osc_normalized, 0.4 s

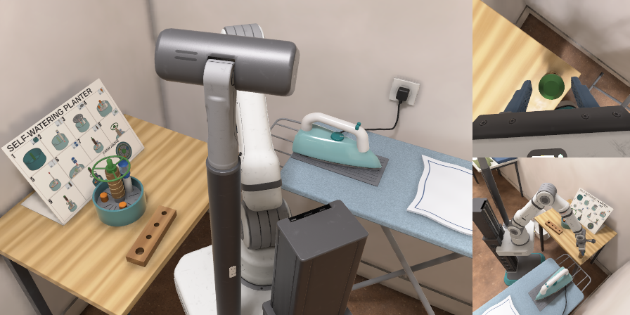R 595 -114 114, 30 -6 -95, -20 -98 0, 64. Base. Camera -537 329 1107, 68 -29 -67, -40 -91 -1

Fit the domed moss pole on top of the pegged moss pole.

[0.001, -0.001, -0.159, 0.000, 0.000, 0.000, -0.16, 0.000, 0.000, 0.000]
